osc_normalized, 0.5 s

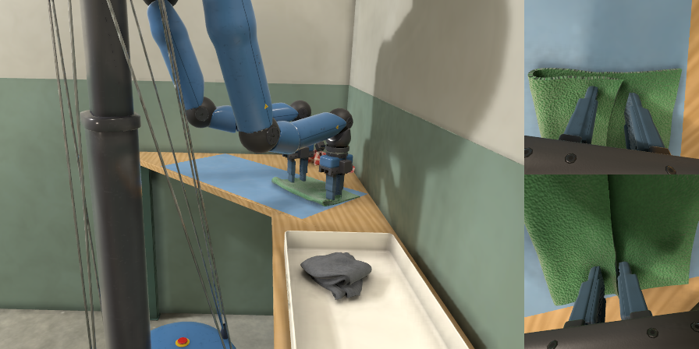R 491 -103 819, -1 0 -100, 99 16 -1, 20. L 489 93 819, 0 0 -100, 100 -8 0, 33. Base. Camera -309 -1081 1241, 47 84 -28, 87 -49 2

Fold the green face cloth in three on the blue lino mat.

[-0.061, -0.009, 0.001, -0.001, 0.001, 0.005, 0.75, -0.056, 0.005, 0.000, 0.003, 0.003, -0.002, 0.76, 0.000, 0.000, 0.000]
